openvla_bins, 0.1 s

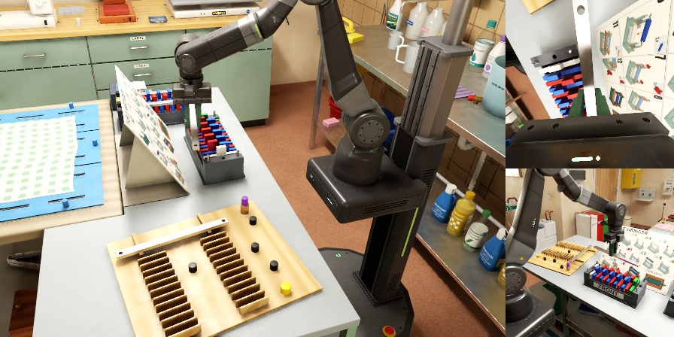R -179 -138 1279, -3 82 56, -99 6 -15, 19. Base. Camera 1630, 3 -82 -57

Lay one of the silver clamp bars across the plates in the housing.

129 129 140 128 122 124 0 128 128 128
